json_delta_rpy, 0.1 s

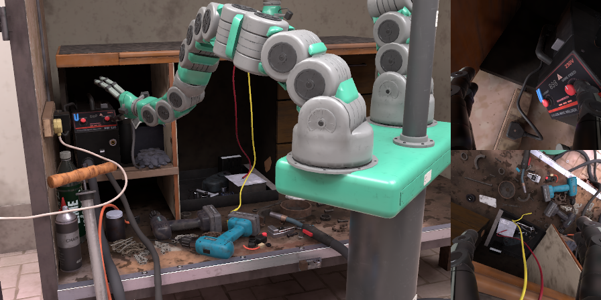R 537 -330 1027, 0 0 -100, 9 100 0, 126, tips 0 -75 146, 12 74 147, -12 74 147. L 963 36 873, 100 0 6, 5 -33 -94, 126, tips 0 75 146, 12 -74 147, -12 -74 147. Camera -379 1138 1164, 58 -77 -27, -80 -60 -2

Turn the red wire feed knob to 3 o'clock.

{"left": {"position": {"x": 0.2, "y": 1.4, "z": -1.1}}}
